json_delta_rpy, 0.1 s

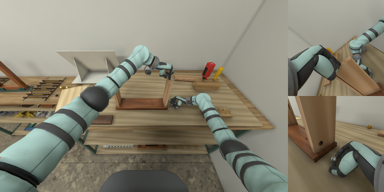R 563 -200 11, -20 64 -74, 95 30 -1, 5, tips 14 26 91, 15 51 92, 5 36 62. L 577 -143 243, -3 -35 -94, -17 93 -34, 0, tips 18 -37 68, 14 -43 105, 5 -36 62. Base. Head 0 42. Camera 114 -1 584, 69 0 -72, 0 -100 0

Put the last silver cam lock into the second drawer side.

{"right": {"grip": 0.00, "thumb": {"thumb_x": 0.5, "thumb_y": 1.3, "thumb_z": -0.5}, "index": {"index_x": 0.5, "index_y": -1.1, "index_z": -0.5}, "middle": {"middle_x": 0.0, "middle_y": 0.0, "middle_z": -1.0}}}
